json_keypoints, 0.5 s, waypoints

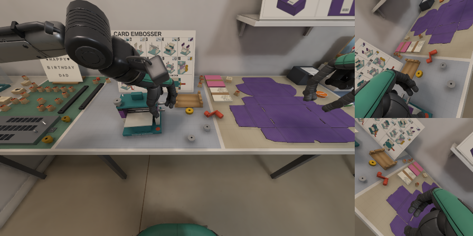R 421 -338 214, 0 0 -100, 98 20 0, 24, tips 15 27 125, 23 66 126, 6 67 126, -10 41 66, -21 39 59. L 462 42 153, 0 0 -100, -80 60 0, 40, tips 15 -19 124, 23 -74 125, 6 -75 125, -10 -40 66, -22 -39 60. Base. Head 0 32. Camera 199 0 387, 69 0 -72, 0 -100 0
{"right": {"points": [421.3, -337.8, 334.0, 399.5, -342.5, 214.0, 442.8, -333.8, 213.9], "thumb": [14.8, 27.2, 124.8], "index": [23.5, 66.0, 125.6], "middle": [6.2, 66.5, 125.8], "ring": [-9.9, 40.7, 66.2], "little": [-20.9, 39.0, 59.2]}, "left": {"points": [462.1, 41.9, 273.1, 438.0, 60.0, 153.0, 486.6, 24.0, 153.1], "thumb": [15.5, -18.9, 124.1], "index": [23.3, -74.3, 125.3], "middle": [6.0, -74.5, 125.3], "ring": [-10.1, -40.0, 65.9], "little": [-21.5, -39.2, 59.6]}, "base": [0.0, 0.0, 0.000], "head": [-0.001, 0.553]}

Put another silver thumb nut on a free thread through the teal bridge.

{"right": {"points": [421.2, -338.0, 333.8, 399.3, -342.7, 213.8, 442.9, -333.9, 213.7], "thumb": [14.7, 27.3, 124.8], "ring": [-10.0, 40.7, 66.4], "little": [-21.3, 38.9, 58.6]}, "left": {"points": [450.5, -32.8, 211.1, 419.7, -32.3, 91.3, 479.9, -33.6, 90.9], "thumb": [15.5, -18.8, 123.7], "index": [23.3, -74.1, 125.3], "middle": [5.8, -74.9, 125.4], "ring": [-10.2, -39.9, 65.9], "little": [-21.2, -39.2, 58.8]}, "base": [-0.1, 0.0, 0.000], "head": [0.001, 0.553]}
